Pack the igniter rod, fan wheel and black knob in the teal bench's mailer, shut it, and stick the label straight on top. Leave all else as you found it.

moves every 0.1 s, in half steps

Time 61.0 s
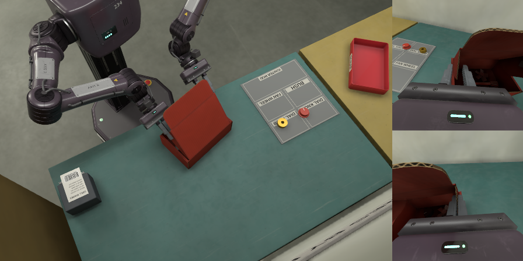C566 R476787373561543433425504434002e386717371 L511784418553542427420496440024e518699511

L492490519500520502500e522532604
L502490523500524502500e531588643
L517492528500528502500e513596655
L521490529497526506500e490576635
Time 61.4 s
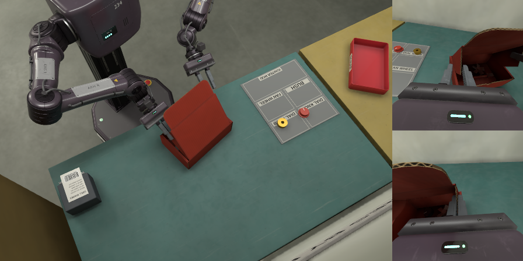C566 R476787373561543433425504434002e386717371 L512783422541544420412495452024e522712538

L519488526498520512500e477554606
L517486520498508520500e478538573
L513486517501498529500e482530550
L511486516502490533500e486518530
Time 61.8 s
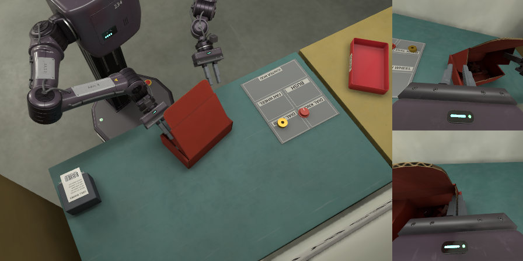C566 R476787373561543433425504434002e386717371 L516781427527546415409484462024e517722557

Re504496503 L511484514501486535500e492514521
L509482514501486535500e493516515
L509482514503488535500e496512509
L506482511501488535500
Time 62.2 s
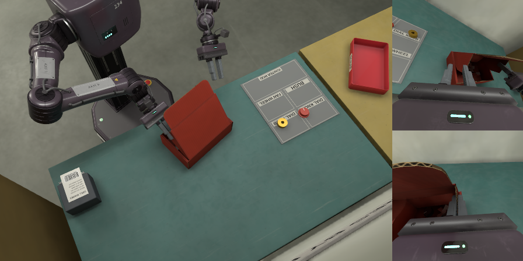C566 R476787373561543433425504434002e386717371 L519777431522553418420461454024e514725562

L500480508501486535500
L493476503501486535500
R498498502 L486474497501486535500
L483472495501486535500
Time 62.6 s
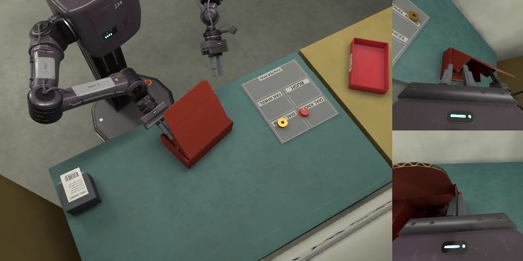C566 R476787373561543433425504434002e386717371 L519773432514559420439442446024e514724562

L481472492501488537500
L481474492501488537500
L481472492501486535500
L479470492501486535500
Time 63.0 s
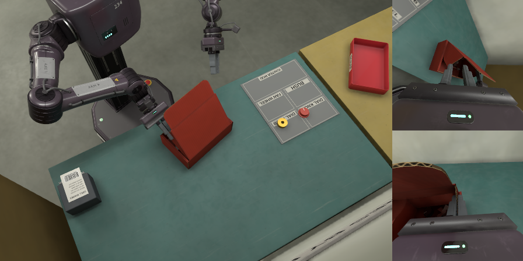C566 R476787373561543433425504434002e386717371 L515766430504563422466428440024e515721559

L479470492501488535500
L479472492501488535500
L480474490501486535500
L474476487501486535500
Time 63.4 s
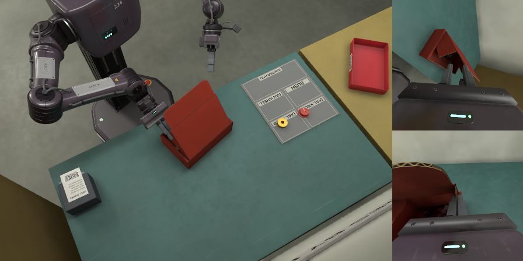C566 R476787373561543433425504434002e386717371 L511761428495563423492423437024e516719557

L471478482501488537500
L468482475501488537500
L465486471501486535500
L461486470501486535500
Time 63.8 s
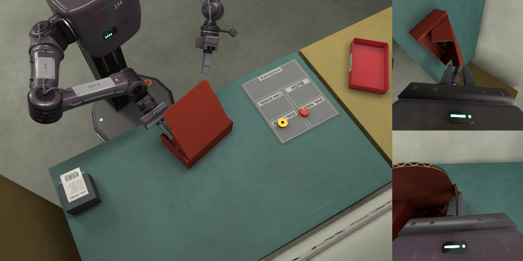C566 R476787373561543433425504434002e386717371 L504757423486561422520425437024e518717552

L461486470499488535500e508484471
L463488468499488535500e508488469
L463488468502488533500
L464496464502488531500
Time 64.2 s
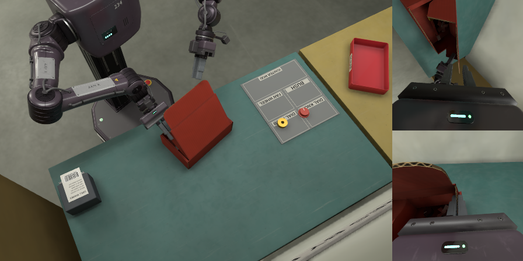C566 R476787373561543433425504434002e386717371 L497754416477557421545434439024e520715546

L469506459499490524500
L474518454499494516500
L479528449
L481534449500500502500
